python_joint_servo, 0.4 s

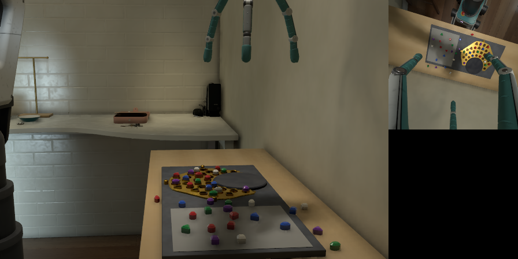R joints 109 21 -86 105 107 -97 1, 522 24 301, 0 -1 -100, 12 99 -1, 175, tips 0 -96 200, 83 48 200, -83 48 200. Torso joints 337. Base. Camera 468 -741 301, -6 98 -17, 100 6 0
arm.servo_j([1.895, 0.373, -1.496, 1.827, 1.866, -1.686, 0.025])
arm.gripper.move(0.175)
arm.move_thumb(0.000, -0.096, 0.200)
arm.move_index(0.083, 0.048, 0.200)
arm.move_middle(-0.083, 0.048, 0.200)
torso.move(0.337)
base.move(0.000, 0.000, 0.000)

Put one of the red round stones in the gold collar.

arm.servo_j([1.722, 0.380, -1.522, 1.953, 1.689, -1.648, 0.557])
